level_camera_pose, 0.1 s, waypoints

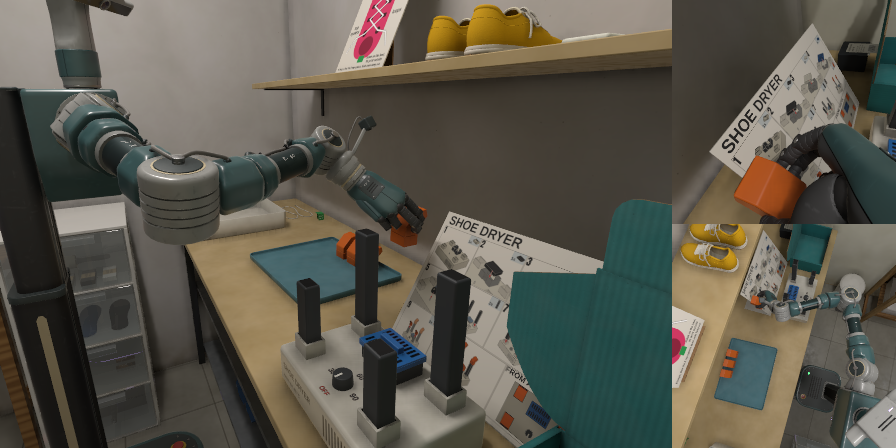R 141 237 791, 50 72 48, 58 13 -80, 41, tips 15 18 124, 24 74 125, 6 74 125, -10 43 56, -22 41 51. Base. Camera 497, 0 30 96, 100 1 0
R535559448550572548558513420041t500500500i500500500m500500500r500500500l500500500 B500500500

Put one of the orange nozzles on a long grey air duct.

R538549425549572550561513422025t502521495i499490498m500490497l501499501 B500500501
